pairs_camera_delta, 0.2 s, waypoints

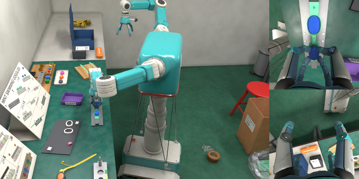R -78 -466 2117, -3 83 55, -82 30 -50, 126, tips 0 -73 123, 72 0 123, 0 72 123, -72 0 123. L -239 86 1646, -4 83 55, -61 41 -68, 28, tips 0 20 123, 20 0 123, 0 -22 122, -21 0 123. Base. Camera 1043, 4 -83 -55

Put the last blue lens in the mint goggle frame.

R: position x=+0 y=+0 z=+0 | L: position x=-1 y=+3 z=+2 rotation rx=+0.0 ry=-0.4 rz=-0.3 grip=-15 thumb thumb_x=+0 thumb_y=-10 thumb_z=-5 index index_x=-15 index_y=+0 index_z=-7 middle middle_x=+0 middle_y=+14 middle_z=-7 ring ring_x=+17 ring_y=+0 ring_z=-9 | base forward=+0 left=+0 turn_left=+0.0
